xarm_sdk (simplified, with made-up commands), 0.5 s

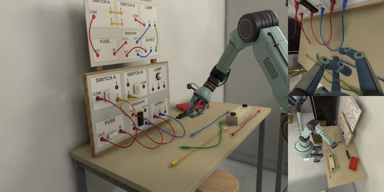R 464 -133 91, 36 58 -73, -29 -68 -68, 26, tips 0 28 102, 15 8 146, -15 9 147. Base. Camera -84 804 425, 65 -73 -21, -75 -66 -6
arm.set_servo_cartesian([463.6, -132.9, 91.2, -137.3, -4.5, -27.1])
arm.set_gripper_position(156)
arm.move_thumb(0.0, 28.3, 102.2)
arm.move_index(15.1, 8.4, 146.3)
arm.move_middle(-15.2, 8.6, 146.6)
base.move(0.0, 0.0, 0.0)

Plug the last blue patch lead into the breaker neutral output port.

arm.set_servo_cartesian([419.8, -139.4, 53.8, -136.0, -1.0, -0.9])
arm.set_gripper_position(154)
arm.move_thumb(0.0, 28.1, 102.2)
arm.move_index(14.8, 8.6, 146.0)
arm.move_middle(-15.2, 8.8, 146.1)
